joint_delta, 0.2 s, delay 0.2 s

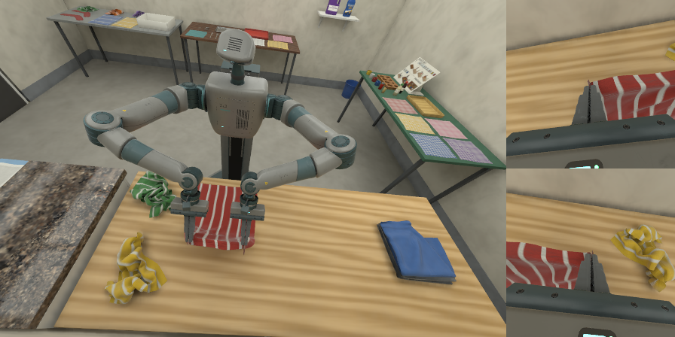R joints 102 28 -110 108 -118 70 -92, 704 -104 974, 53 -1 -85, 0 -100 1, 3. L joints 106 28 -115 110 63 -67 91, 695 116 972, 53 2 -85, 1 -100 -1, 2. Torso joints 700. Base. Camera 946 85 1752, -63 4 -77, -6 99 11

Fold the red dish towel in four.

R503502500509498504506497 L503501501508498496506498 B450500500
